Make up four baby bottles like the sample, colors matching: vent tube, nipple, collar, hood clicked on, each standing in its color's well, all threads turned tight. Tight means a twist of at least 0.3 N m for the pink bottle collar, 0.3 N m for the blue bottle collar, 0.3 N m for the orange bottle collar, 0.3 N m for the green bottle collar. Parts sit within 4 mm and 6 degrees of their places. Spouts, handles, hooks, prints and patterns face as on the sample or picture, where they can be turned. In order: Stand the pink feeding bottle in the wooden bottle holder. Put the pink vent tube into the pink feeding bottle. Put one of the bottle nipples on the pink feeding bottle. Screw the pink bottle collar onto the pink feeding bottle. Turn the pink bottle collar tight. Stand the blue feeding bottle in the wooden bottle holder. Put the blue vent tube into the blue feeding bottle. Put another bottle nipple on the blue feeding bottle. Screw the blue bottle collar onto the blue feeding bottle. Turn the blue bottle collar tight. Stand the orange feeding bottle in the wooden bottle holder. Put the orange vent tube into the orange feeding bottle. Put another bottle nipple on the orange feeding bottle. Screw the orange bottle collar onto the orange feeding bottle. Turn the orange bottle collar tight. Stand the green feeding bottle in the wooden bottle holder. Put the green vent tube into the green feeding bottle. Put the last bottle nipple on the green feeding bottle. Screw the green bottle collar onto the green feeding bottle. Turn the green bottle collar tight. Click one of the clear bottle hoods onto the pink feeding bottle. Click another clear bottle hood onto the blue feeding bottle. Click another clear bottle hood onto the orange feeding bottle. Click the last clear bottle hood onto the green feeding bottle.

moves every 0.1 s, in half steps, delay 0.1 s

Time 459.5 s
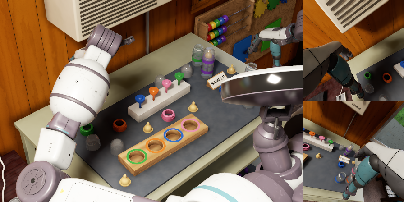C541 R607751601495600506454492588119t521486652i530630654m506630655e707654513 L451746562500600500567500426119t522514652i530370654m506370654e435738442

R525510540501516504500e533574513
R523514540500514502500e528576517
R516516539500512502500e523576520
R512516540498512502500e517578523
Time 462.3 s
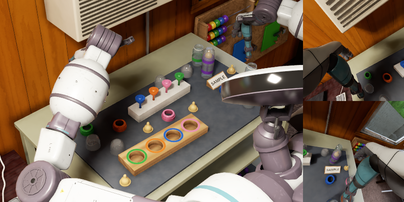C541 R592757634500600500481500598119t521486652i530630654m506630655e695711549 L451746562500600500567500426119t522514652i530370654m506370654e435738442

hold
hold
R505510503500510500500t500503501i500497501m500497500 L524508487507496496500t500497501i500503501m500503500
R512520508500520500500t500506501i500493501m500493500 L548518476514492491500t500494501i500507501m500507500
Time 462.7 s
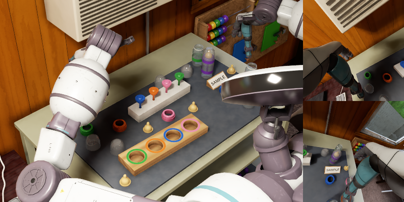C541 R592757634500600500484500599119t521487652i530629654m506630654e695711549 L453746561501600502568501426119t522513652i530371654m506370654e435739441

R517528511500528500500t500510501i500490501m500490500 L568526463522490487500t500491501i500510501m500510500
R519530512502532498500t500510500i500490500m500489500 L577526459525488485500t500490500i500510500m500511500
R519532512502534498500t500510500i500491500m500489500 L583530456525488485500t500490500i500509500m500511500e506566460
R521534514500536500500t500510500i500491500m500490500 L585532456525488485500t499489500i500509500m500511500e511566463
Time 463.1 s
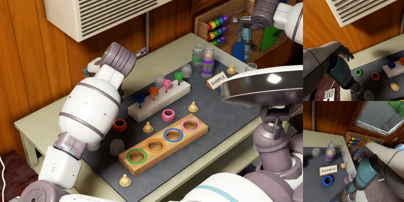C541 R596763636500600500506500600095t522500653i530615655m506616654e693712550 L469752554509598520574507433096t522500653i530384655m506384654e436752433

R521536514500536500500t500506500i500491500m500495500 L585532456525488485500t499489500i500510500m500510500e515568464
R521536514500534498500t500506500i500497500m500495500 L585532456525488485500t500489500i500510500m500510500e522572467
R519534512502534498500t500501500i500501500m500499500 L585530458525488485500t501491500i500504500m500503500e526572470
R519534512500536498500t500509500i500496500m500497500 L585532458525488485500t500501500i500499500e531572473
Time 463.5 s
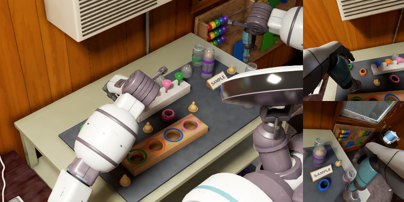C541 R601771640500600500534500594082t522507653i530609655m506609654e690715553 L489758545517589542581511443071t522487653i530395655m506395654e440767426

R519534514500536498500t500501500i500500499m500499500 L585532458525488485500t500501500i500501500m500502500e537574472
R519534514500534498500t500502500i500500499 L585534458525488485500t500493500i500505500e541576473
R521534514502534498500t500498500i501500500m500498500 L585534458525488485500t501478498i500514499m500507499e548576474
R521534512500534500500i500498500 L587534457525488485500t500499500i500500499m500501500e552576473
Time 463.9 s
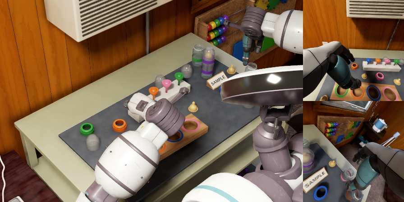C541 R604778642500600500554500584077t522510653i530608654m506608654e686717556 L504764538521579557586512451059t522479653i530401655m506398654e448782421

R517530511500530500500 L587532457525488485500i500497500e560576473
R514524509500524498500 L587534457525488485500e565578470
R507516505502514498500 L587536457525488485500t500505500e569576467
L587534457525488485500t500502500e573574467
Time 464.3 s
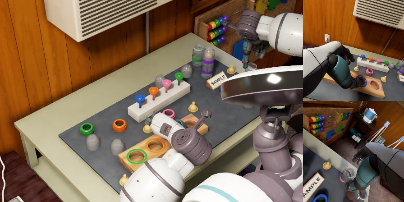C541 R607783644500600500568500574076t522509653i530606654m506607655e682719558 L522770530523564573592511462067t521485653i530398655m506398654e462798415

R502500500 L587534457525488485500e578570463
L588534459526488486500e581568459
L588534459528488486500e583562456
L588536459527488484500e582558454
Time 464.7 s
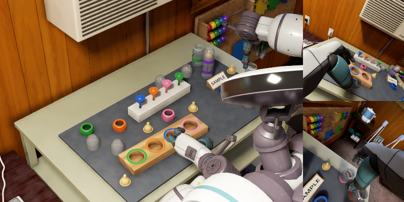C541 R607783644501600501568499574076t522509653i530606654m506607655e682720558 L543777521521544587596507473068t521486653i530398655m506398654e478812407

L588536461527490484500e584550454
L588534461525490485500e583544456
L579530465524490487500e574534462
L563526471518492490500e559524471
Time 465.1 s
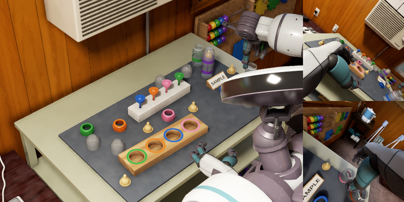C541 R607782644501600501568499574076t522509653i530606654m506607655e682720558 L558782514518528594598502481068t521486653i530398655m506398654e495822398

L538516484511496494500e534512485
hold
hold
L498500500500500500500
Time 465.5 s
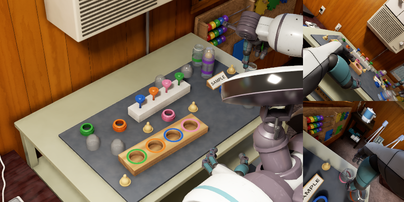C541 R607783644501600501568499574076t522509653i530606654m506607655e682720558 L563784512517523596598500483068t521486653i530398655m506398654e500823396

hold
hold
R503520505t500502500i500497500m500498500
R506544509t500505500i500494500m500495500
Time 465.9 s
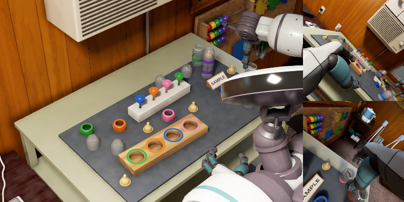C541 R608784645501600501568499574076t522510653i530606654m506606655e682720558 L563784512517523596599501483068t521486653i530398655m506398654e500823396

R504562507i500494500m500495500
R500560502t500505500i500494500m500495500
R500544500t500504500i500495500m500495500e495504503
R500524500t500504500i500495500m500495500
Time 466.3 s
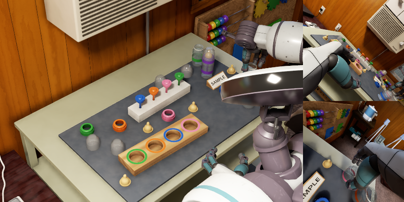C541 R608795645501600500568499574062t522515653i530598654m506600655e681722558 L563784512517523596599501483068t521486653i530398655m506398654e500823396

Rt500504500i500495500m500495500
R500502498t500504500i500496500m500495500
Rt500504500i500496500m500495500
R500500500t500504500i500496500m500495500
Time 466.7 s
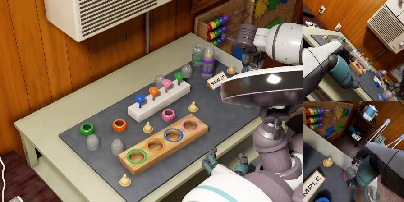C541 R608796645501600501568499574052t522520653i530592654m506593655e681722558 L563784512517523596599501483068t521486653i530398655m506398654e500823396

Rt500504500i500496500m500495500
Rt500504500i500496500m500495500
R498496498t499500500i500501500m500495500
R489476488500494500500t500503500i500499500m500500499
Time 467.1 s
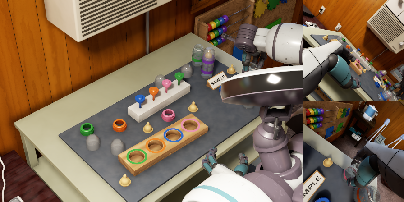C541 R608796645501600501568499574046t522522654i530589654m506588655e681722558 L563784512517523596599501483068t521486653i530398655m506398654e500823396

R476456474500488500500t500506499i500498500m500500499
R455454452500480500500
R437466433500476500500i500497500m500497500
R429478423500472500500
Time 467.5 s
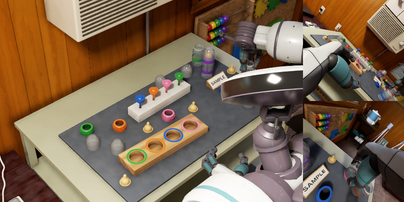C541 R600788636500600501558499582045t522524653i530589655m506590655e683720557 L563784512517523596599501483068t521486653i530398655m506398654e500823396

R426486421498472500500
R426490419498472500500e491496506
R424490420498472500500
R424488420498472500500
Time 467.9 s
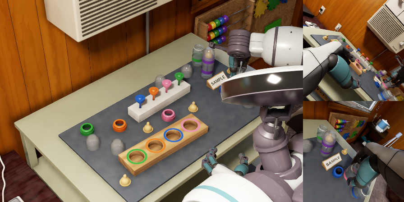C541 R582785618500600501538499593045t522523653i530589655m506589655e682720558 L563784512517523596599501483068t521486653i530398655m506398654e500823396

R424490420498472500500
R424490420498472500500
R426490421498472500500
R426490421498472500500e469504519
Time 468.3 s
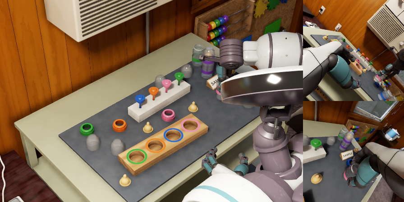C541 R569783603500600501521499598045t522523653i530589655m506589655e677723561 L563784512517523596599501483068t521486653i530398655m506398654e500823396

R424490420498470500500
R424490420498472500500
R426492419498472502500
R426496421498472502500
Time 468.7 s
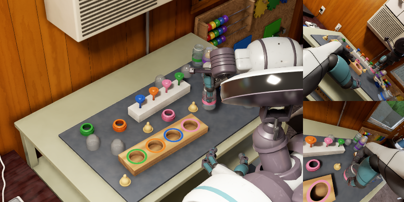C541 R553781586500600501501499600045t522523653i530589655m506589655e668725565 L563784512517523596599501483068t521486653i530398655m506398654e500824396

R429502423498472500500e445514522
R438518435500476500500e451514518
R453528451500480500500
R476524472498488500500
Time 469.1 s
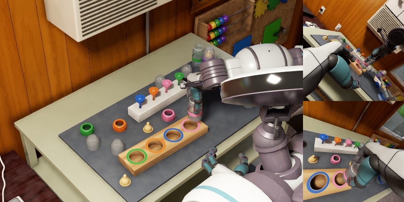C541 R540784573500600501483499599045t522523653i530589655m506589655e658728569 L563784512516523596599501483068t521486653i530398655m506398654e500823396

R494510491
hold
hold
R500510500501500506500
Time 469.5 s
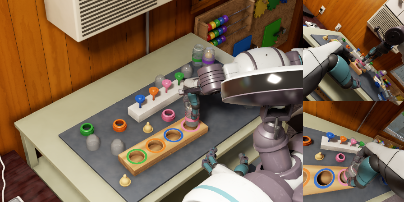C541 R540785571500600500481500598045t522523653i530589655m506589655e658729569 L563784512517523596599501483068t521486653i530398655m506398654e500823396

R500520500502500510500
R502528502
R502528502
R500528500
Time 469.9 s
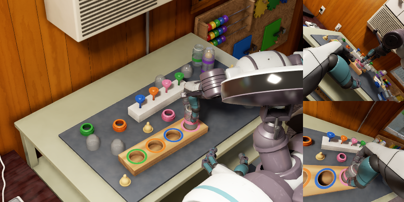C541 R540790572496600501481498598045t522523653i530589655m506589655e660731568 L563784512517523596599501483068t521486653i530398655m506398654e500823396

R500526500
R500518500
R500510500
L500500500
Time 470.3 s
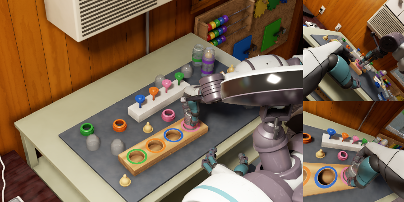C541 R540794571495600501481498598045t522523653i530589655m506589655e660733567 L563784512517523596599501483068t521486653i530398655m506398654e500823396

R500502500
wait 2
R500502500500498500500t500503500i500499500m500499500
R500502500500496500500t500501500i500501500m500500501
Rt500499500m500501500
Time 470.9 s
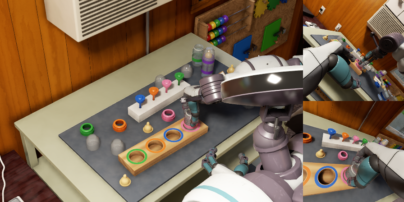C541 R540794571496600501479498598046t521522653i530590655m506589655e660733567 L563784512517523596599501483068t521486653i530398655m506398654e500823396

Ri500501500
Rt500499500i500501500m500501500
R500496500t500498500i500502500m500502500
R500470500t500494500i500505500m500505500
R498436502t500494500i500508500m500508500e499472506
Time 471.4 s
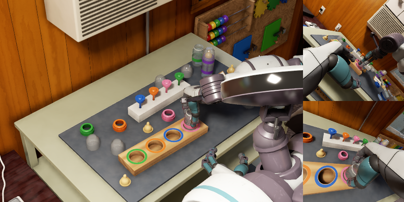C541 R540794571496600501479498598050t521521653i530591655m506591655e660732567 L563784512517523596599501483068t521486653i530398655m506398654e500823396

R495408507500494500500t500497500e501460506
R491398516500488498500m500504499e503458505
R482412541500484498500t500501500e499466504
R471438565500484498500e487476507
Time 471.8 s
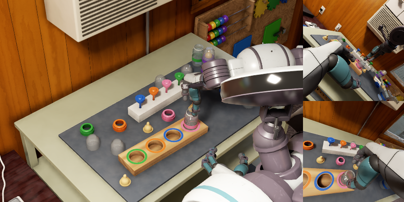C541 R538773575496600501473498596061t521516653i530599655m506599654e661724568 L563784512517523596599501483068t521486653i530398655m506398654e500823396

R461476586500482498500e483492508
R456508595500482498500e479502508
R457532597500484498500
R459540596502484500500
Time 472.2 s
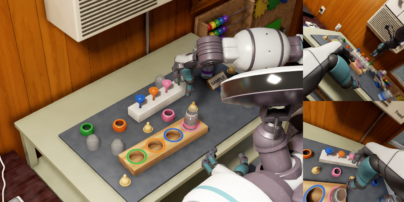C541 R530772591498600500462500593061t521517653i530599655m506599654e656724570 L563784512517523596599501483068t521486653i530398655m506398654e500823396

R458544594502484500500
R460544592502484500500e465514509
R462540583502486500500e465510509
R469532568502488502500
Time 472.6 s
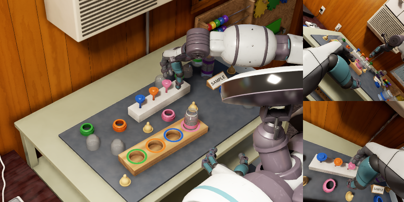C541 R522780611500600499452501588061t521517653i530599655m506599654e648727572 L563784512516523596599501483068t521486653i530398655m506398654e500823396

R483522538
hold
R500502500
hold
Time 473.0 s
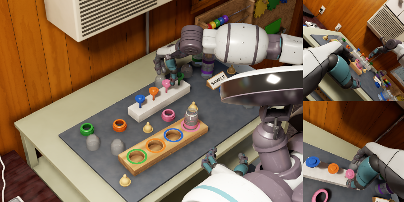C541 R519783618500600500448500586061t521517653i530599655m506599654e646728573 L563784512517523596599501483068t521486653i530398655m506398654e500823396

R500504500500500500500t500502500i500498500m500499500
R500520502t500505500i500495500m500495500
R500534502t500505500i500495500
R500538502t500505500i500494500m500495500
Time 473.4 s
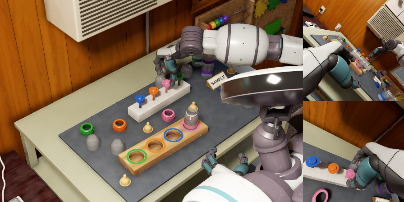C541 R519786618500600500448500586055t521520653i530595655m506596654e646729572 L563784512517523596599501483068t521486653i530398655m506398654e500823396

R500530500t500504500i500494500m500495500
R500516500t500504500i500494500m500495500
Rt500504500i500494500m500495500
Rt500504500i500494500m500496500
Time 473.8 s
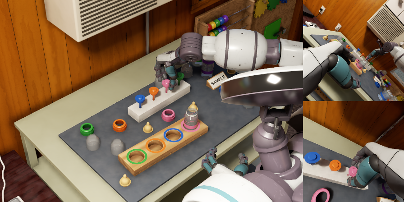C541 R519791618500600500448500586042t521526653i530587655m506589654e646731572 L563784512517523596599501483068t521486653i530398655m506398654e500823396

Rt500504500i500494500m500496500
Rt500504500i500494500m500496500
Rt500504500i500494500m500496500
R500496500t499500500i500499500m500496501
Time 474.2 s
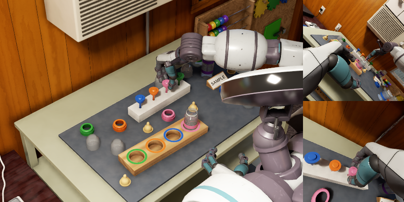C541 R519791618500600500448500586034t521529653i530582655m506585654e646731572 L563784512517523596599501483068t521486653i530398655m506398654e500823396

R500472500m500496500
R500442498i500500499m500495500e503474504
R505418487t501503499i500497499m500499499
R514414469500504500500t501507499i500495499m500499499
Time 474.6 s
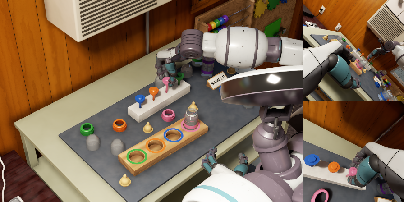C541 R519783618499600500448500586033t521527654i530581655m506580655e647727573 L563784512517523596599501483068t521486653i530398655m506398654e500823396

R523428444500506500500t501508499i500495499
R534446426500506498500
R539460414500508498500e535480491
R541464410500508498500t500506499e537478490
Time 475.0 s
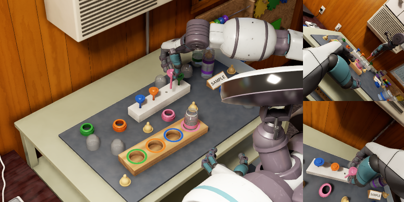C541 R524769605499600501452499588031t521529653i530580655m506581654e653723571 L563784512517523596598501483068t521486653i530398655m506398654e500823396

R540468408498508498500e535482491
R540472408498508498500e533486491
R540476408498508498500e529488492
R541482410498508498500e523492491
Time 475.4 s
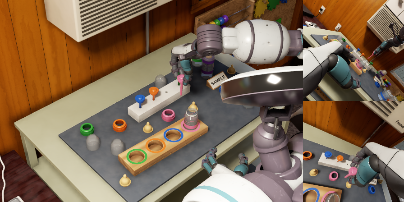C541 R533762587499600501457498590031t521529653i530580655m506581654e660719569 L563784512517523596598501483068t521486653i530398655m506398654e500823396

R535500421498506498500e517498492
R526516439498506498500e513498495
R515520466e504504497
R505508487
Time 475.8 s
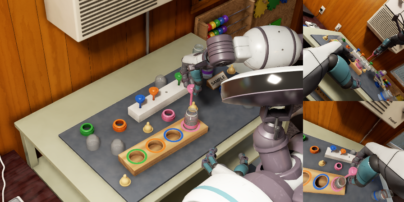C541 R539763572499600501461499592031t521529653i530580655m506581654e663719568 L563784512517523596598501483068t521486653i530398655m506398654e500823396

Rt501504499
hold
R498504500i500496499
R498530500m500499500
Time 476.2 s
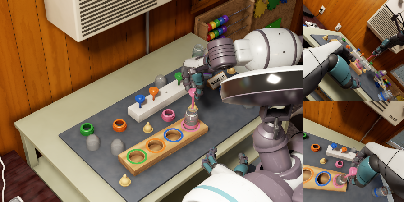C541 R540763571500600500462500592031t521529653i530580655m506581654e663720568 L563784512517523596599501483068t521486653i530398655m506398654e500823396

R498560500
R500582500
R500584500e503524495
R500568500
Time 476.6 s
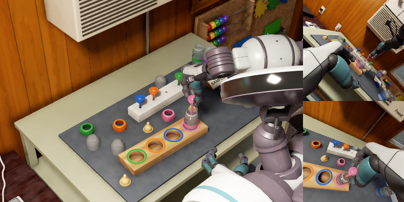C541 R539776571500600500461500592031t521529653i530580655m506581655e664725567 L563784512517523596599501483068t521486653i530398655m506398654e500823396

R500546500t501506499
R500528498t501505500
R500516498
R500506500
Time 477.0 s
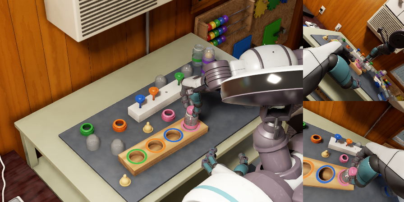C541 R539785571500600500461500592031t521529653i530580655m506581655e664727567 L563784512517523596599501483068t521486653i530398655m506398654e500823396

hold
hold
hold
R500500500500498500500t500502500i500498500
Rt499500500i500499500m500499500
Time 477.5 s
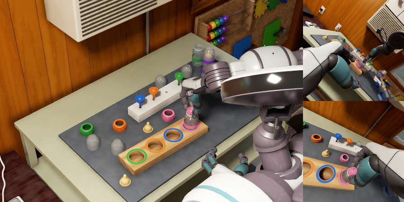C541 R539785571500600500461500592031t521529654i530580655m506581655e664727567 L563784512517523596599501483068t521486653i530398655m506398654e500823396

R500500500500498500500t500499500i500501500m500501500
hold
Rt500499500i500502500m500502500
Rm500502500
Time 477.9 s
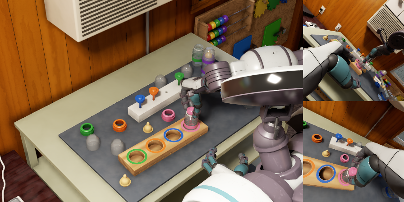C541 R539785571500600500460500592034t521527654i530581655m506582655e664727567 L563784512517523596599501483068t521486653i530398655m506398654e500823396

Rt500496500i500506500m500505500
R500498498t501494500i500510500m500509500
R492480489500496500500t501492500i500512500m500511500
R479462478500492500500
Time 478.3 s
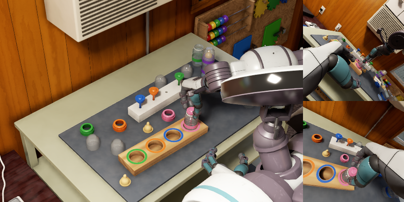C541 R539784570500600500459500591049t521521654i530591655m506592655e664727567 L563784512517523596599501483068t521486653i530398655m506398654e500823396

R456470456500484500500t500498500
R438494435500476500500e437510521
R427514425500472500500e429518523
R427518425500472500500e424522520
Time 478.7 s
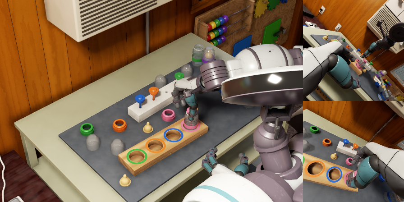C541 R530781560500600500448500586055t521519654i530595655m506595655e652728571 L563784512516523596599501483068t521486653i530398655m506398654e500823396

R427522425500474500500e422526518
R430524427500472500500e423528514
R430524427500472502500e422528510
R430522427498472502500e422526506
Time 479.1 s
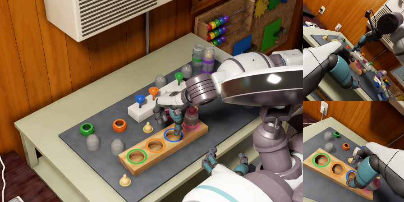C541 R515786545500600501432500574055t521519654i530595655m506595655e636734574 L563784512516523596599501483068t521486653i530398655m506398654e500823396

R429522425498472500500e419526505
R428522427498472500500e416526501
R430524427500474502500e416526497
R430524427500474502500e417524495
